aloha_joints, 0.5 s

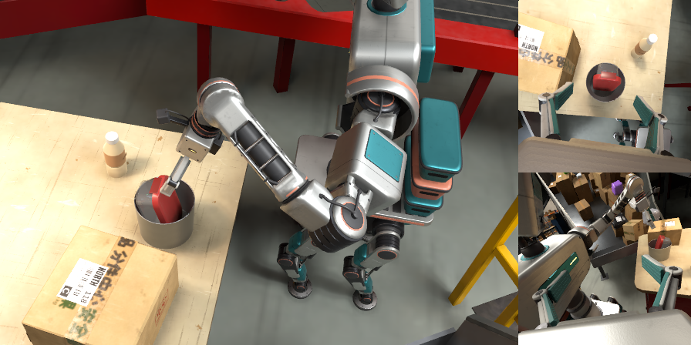R joints 68 21 -17 113 -90 106 -48, 389 -55 1213, -40 88 -25, 92 38 -11, 144. L joints 99 83 -60 110 -128 122 -19, 514 517 1072, 38 -5 -93, -8 -100 2, 127. Torso joints 217. Camera 270 1366 2142, 4 -63 -77, -98 -16 8
[1.735, 1.456, -1.050, 1.920, -2.238, 2.121, -0.336, 0.88, 1.184, 0.368, -0.299, 1.967, -1.576, 1.858, -0.845, 1.00, 0.217]

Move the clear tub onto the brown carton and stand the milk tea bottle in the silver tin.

[1.755, 1.216, -1.217, 1.690, -2.394, 2.218, -0.320, 0.88, 1.177, 0.369, -0.299, 1.968, -1.575, 1.858, -0.848, 1.00, 0.218]
